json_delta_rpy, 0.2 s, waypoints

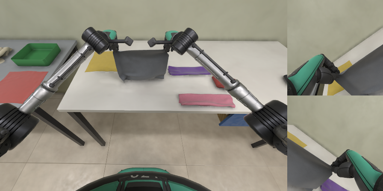R 648 -114 1030, 42 0 -91, 91 1 42, 0, tips 17 47 124, 23 54 127, 6 47 126, -12 46 122, -28 49 109. L 649 139 1034, 42 0 -91, -91 -1 -42, 0, tips 15 -41 125, 22 -50 125, 5 -47 126, -12 -47 122, -27 -49 109. Base. Head 0 49. Camera 104 0 1359, 61 0 -79, 0 -100 0

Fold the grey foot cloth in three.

{"right": {"position": {"x": -6.5, "y": -11.0, "z": -7.8}, "rotation": {"roll": 0.0, "pitch": 0.1, "yaw": 0.0}, "thumb": {"thumb_x": 3.5, "thumb_y": 36.7, "thumb_z": -21.7}, "index": {"index_x": -5.3, "index_y": -27.9, "index_z": -13.9}, "middle": {"middle_x": -1.1, "middle_y": -11.0, "middle_z": -6.6}, "little": {"little_x": 0.0, "little_y": -0.1, "little_z": 0.0}}, "left": {"position": {"x": -7.6, "y": -10.6, "z": -8.6}, "thumb": {"thumb_x": 5.4, "thumb_y": -39.0, "thumb_z": -22.8}, "index": {"index_x": -4.2, "index_y": 23.7, "index_z": -12.0}, "middle": {"middle_x": -0.6, "middle_y": 11.9, "middle_z": -7.1}, "ring": {"ring_x": 0.0, "ring_y": -0.8, "ring_z": -0.1}}}
